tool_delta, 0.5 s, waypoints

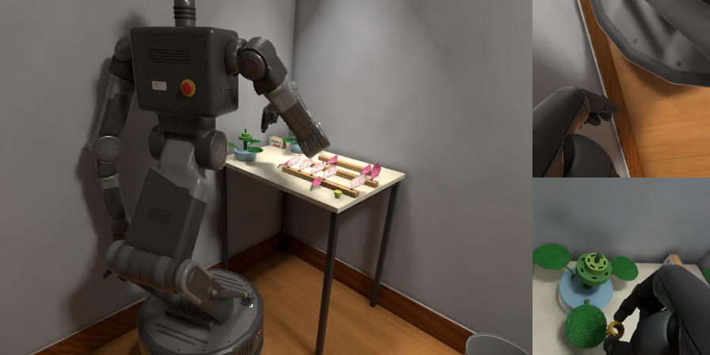R -3 323 1415, -26 96 -5, -20 -1 98, 8, tips 15 31 124, 16 63 125, 7 45 64, -10 43 56, -22 42 51. L -565 841 1034, -34 73 -59, -24 -67 -70, 96, tips 15 12 123, 21 -106 124, 4 -106 125, -13 -107 122, -28 -104 102. Base. Camera 1256, 1 36 93, 100 -3 0

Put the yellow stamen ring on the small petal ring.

R556595498500500496492t501509498i502491497m500500499r500499501l501500501 L500500500 B500500500
